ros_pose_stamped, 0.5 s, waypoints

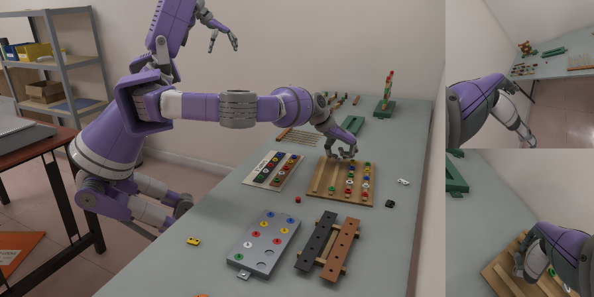R 682 -277 19, 0 0 -100, 97 -25 0, 5, tips 17 32 106, 18 62 108, 6 43 74, -10 40 66. L 391 349 309, 0 0 -100, -100 0 0, 96, tips 15 12 123, 21 -106 124, 4 -106 125, -13 -107 122. Camera 202 -1178 541, 9 90 -43, 99 -13 -6
right_pose: {position: {x: 0.6820, y: -0.2774, z: 0.0194}, orientation: {x: -0.790, y: -0.613, z: 0.001, w: 0.002}}
right_gripper: {position: 0.0050}
right_thumb: {thumb_x: 0.0171, thumb_y: 0.0323, thumb_z: 0.1065}
right_index: {index_x: 0.0181, index_y: 0.0615, index_z: 0.1077}
right_middle: {middle_x: 0.0065, middle_y: 0.0431, middle_z: 0.0740}
right_ring: {ring_x: -0.0099, ring_y: 0.0402, ring_z: 0.0658}
left_pose: {position: {x: 0.3908, y: 0.3491, z: 0.3091}, orientation: {x: 0.707, y: -0.707, z: 0.000, w: 0.000}}
left_gripper: {position: 0.0960}
left_thumb: {thumb_x: 0.0150, thumb_y: 0.0120, thumb_z: 0.1231}
left_index: {index_x: 0.0211, index_y: -0.1057, index_z: 0.1242}
left_middle: {middle_x: 0.0040, middle_y: -0.1062, middle_z: 0.1253}
left_ring: {ring_x: -0.0125, ring_y: -0.1069, ring_z: 0.1215}

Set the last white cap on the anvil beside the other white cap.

right_pose: {position: {x: 0.6818, y: -0.2774, z: 0.0195}, orientation: {x: -0.790, y: -0.613, z: 0.001, w: 0.002}}
right_gripper: {position: 0.0006}
right_thumb: {thumb_x: 0.0171, thumb_y: 0.0373, thumb_z: 0.1065}
right_index: {index_x: 0.0183, index_y: 0.0535, index_z: 0.1078}
right_middle: {middle_x: 0.0065, middle_y: 0.0432, middle_z: 0.0739}
right_ring: {ring_x: -0.0099, ring_y: 0.0401, ring_z: 0.0653}
